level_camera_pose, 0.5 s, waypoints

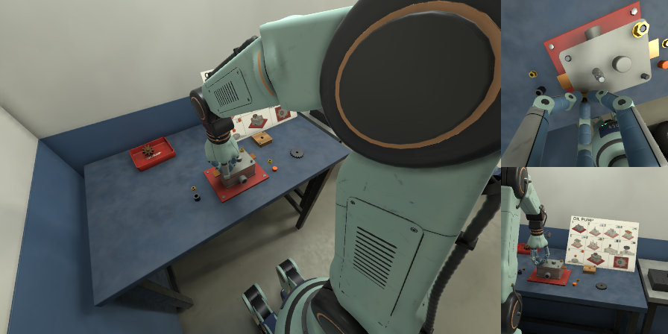R -80 457 378, 0 100 6, 95 1 -30, 9, tips 0 -12 145, 11 6 146, -10 6 145. Camera 554, 0 76 65, 100 0 0
R480614345500600506595501470009t500500500i500500500m500500500

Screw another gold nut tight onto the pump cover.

R480610344500600506571496570018t500495501i504502500m496502501
